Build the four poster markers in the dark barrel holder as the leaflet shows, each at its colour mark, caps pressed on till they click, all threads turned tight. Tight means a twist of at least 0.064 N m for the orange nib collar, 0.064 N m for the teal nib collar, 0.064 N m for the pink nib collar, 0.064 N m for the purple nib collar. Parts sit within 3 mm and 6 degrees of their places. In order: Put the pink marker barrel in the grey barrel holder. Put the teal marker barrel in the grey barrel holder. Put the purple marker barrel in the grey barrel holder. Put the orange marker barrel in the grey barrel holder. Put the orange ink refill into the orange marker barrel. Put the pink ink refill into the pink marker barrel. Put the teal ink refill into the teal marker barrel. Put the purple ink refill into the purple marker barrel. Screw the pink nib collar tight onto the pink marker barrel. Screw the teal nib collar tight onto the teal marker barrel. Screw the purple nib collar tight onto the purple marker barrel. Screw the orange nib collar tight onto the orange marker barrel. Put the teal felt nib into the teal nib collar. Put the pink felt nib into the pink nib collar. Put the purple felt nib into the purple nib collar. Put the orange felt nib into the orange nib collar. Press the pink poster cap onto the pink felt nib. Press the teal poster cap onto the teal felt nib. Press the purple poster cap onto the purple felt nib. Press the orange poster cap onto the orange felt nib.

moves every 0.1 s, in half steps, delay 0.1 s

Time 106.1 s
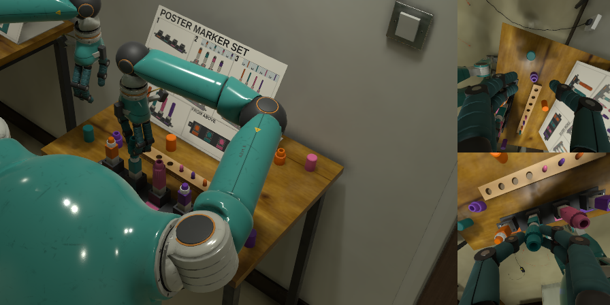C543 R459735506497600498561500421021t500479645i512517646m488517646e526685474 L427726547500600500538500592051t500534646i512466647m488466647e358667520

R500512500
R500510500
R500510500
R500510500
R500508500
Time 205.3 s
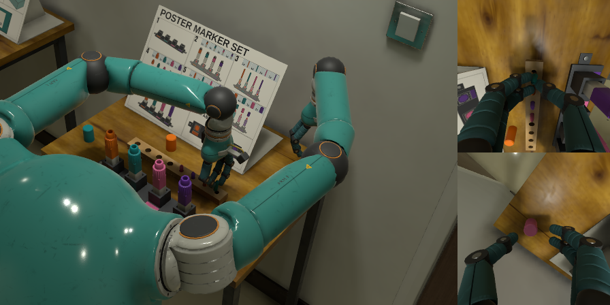C543 R568752529500600500401500487050t500466645i512533646m488533647e556695455 L505753502500600500439500421001t500510645i512490648m488495646e434696523

L422426511
L408432514500500497500
L401436512500500497500
L398442510
L397448508500500500500
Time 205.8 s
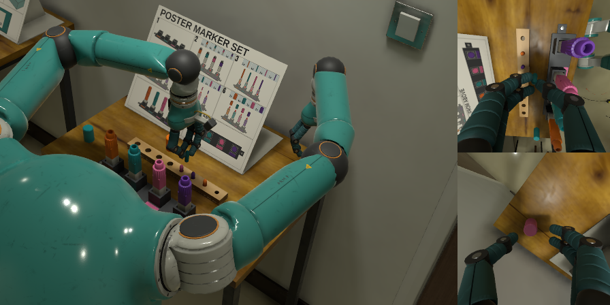C543 R568752529500600500401500487050t500466645i512533646m488533647e556695455 L484733504503600501439503421001t500511645i512491647m488495646e414686531

L401464507
L410480507500498500500e405480500
L428496505
L451506505
L476508502
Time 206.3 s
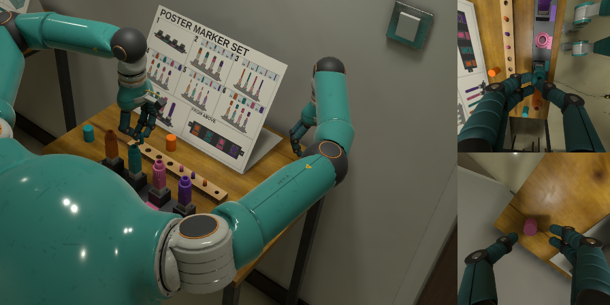C543 R568752529500600500401500487050t500466645i512533646m488533647e556695456 L459725506505600502440505420001t500511645i512491647m488495646e389681532

L494504500
L500502500
hold
hold
hold
L500504500
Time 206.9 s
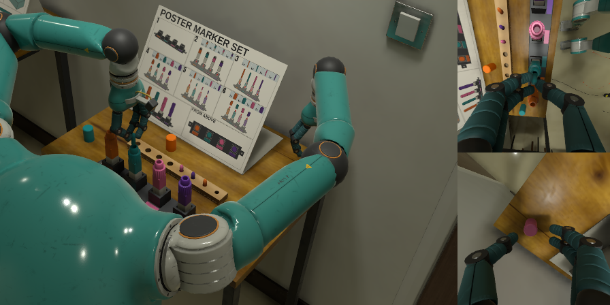C543 R568752529500600500401500487050t500466645i512533646m488533647e556695456 L456726506504600502440504420001t500511645i512491647m488495646e385681532

L500508503
L500510503
L500510500
L500510500
L500506500
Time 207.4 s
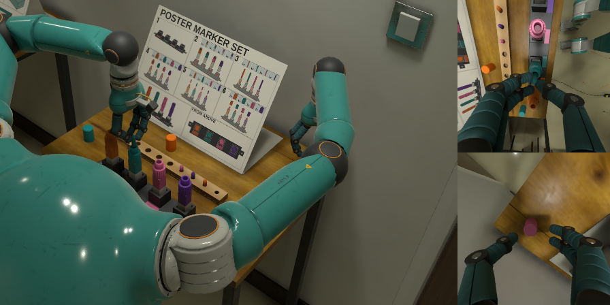C543 R568752529500600500401500487050t500466645i512533646m488533647e556695456 L456728507504600502440504420001t500511645i512491647m488495646e385682532

hold
hold
L500500500
L500506500
L500510500
L500512500
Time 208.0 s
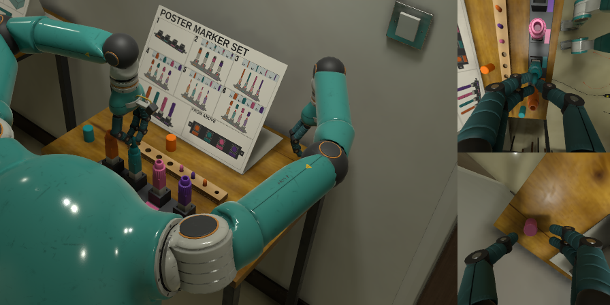C543 R568752529500600500401500487050t500466645i512533646m488533647e556695456 L456729507504600502440504420001t500511645i512491647m488495646e385683532

L500512500500500497500
L501508499
hold
L500500500
hold
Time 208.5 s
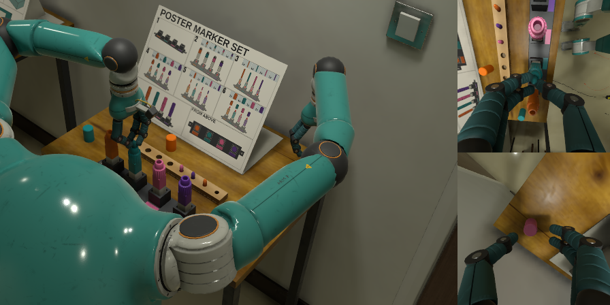C543 R568752529500600500401500487050t500466645i512533646m488533647e556695456 L456731507505600502440505420001t500511645i512491647m488495646e384684532

hold
Lt500498499i500504499
Lt500499500i500501500
Lt500501500i500499500m500498500
L500496500t500503500i500497500m500497500
L500482500t500504500i500496499m500495500
L501468501t500507500i500493500m500491501
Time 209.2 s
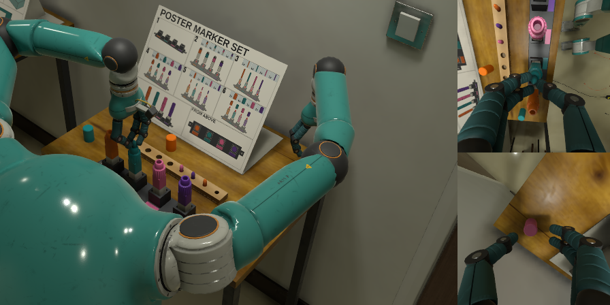C543 R568752529500600500401500487050t500466645i512533646m488533647e556695456 L456731507505600502440505420004t500512646i512489648m488493645e384684532

L514460505500500503500t500509500i500490499m500488501
L534462511i500493500m500490501
L567492520499502504500
L591530530499502504500m500497500
L588568530499500504500i500499500m500498500
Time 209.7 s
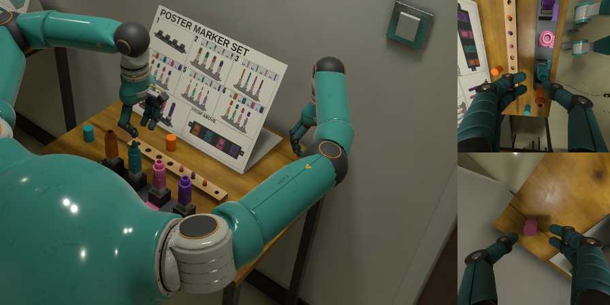C543 R568752529500600500401500487050t500466645i512533646m488533647e556695456 L464724509503600501439503421025t500522646i512480647m488481647e393681532

L570590523500500503500e561544498
L548596516500502503500e542544497
L535590512
L527570510
L521546510
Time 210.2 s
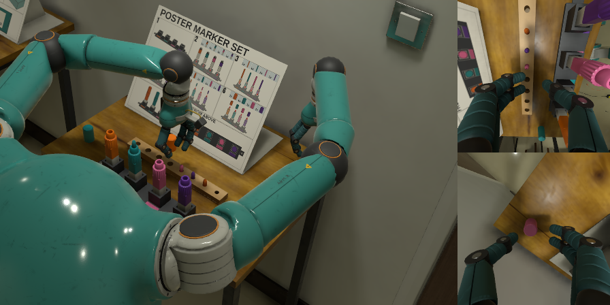C543 R568752529500600500401500487050t500466645i512533646m488533647e556695456 L481746515499600500438499421026t500522646i512479647m488479647e410693532

L511522506
L503510500
hold
hold
hold
